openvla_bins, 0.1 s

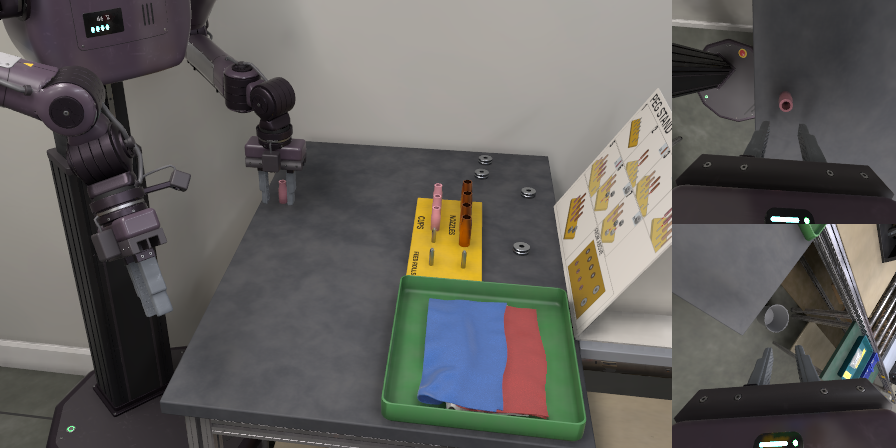R -232 106 1005, 33 94 7, 52 -12 -85, 31. L -115 -54 1546, 1 86 51, 98 8 -16, 40. Base. Camera 1604, -1 -86 -51

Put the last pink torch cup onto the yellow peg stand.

128 128 128 128 128 128 73 129 127 132 128 128 128 93 128 128 128
